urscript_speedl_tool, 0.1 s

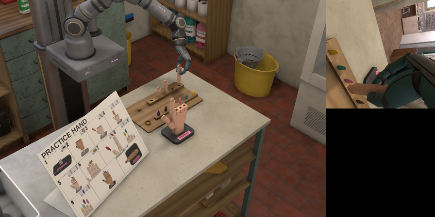R 76 1094 1605, -37 87 -34, 68 0 -73, 12, tips 13 26 104, 17 51 105, 3 50 105. Base. Camera 1251, 0 63 77, 100 0 0

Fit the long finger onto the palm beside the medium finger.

speedl(in_tool([-0.181, 0.152, 0.008, 0.00, 0.00, 0.00]), a=5)
rq_move(255)
set_thumb([0.000, 0.000, 0.000])
set_index([0.000, 0.000, 0.000])
set_middle([0.000, 0.000, 0.000])
set_base([0.000, 0.000, 0.00])
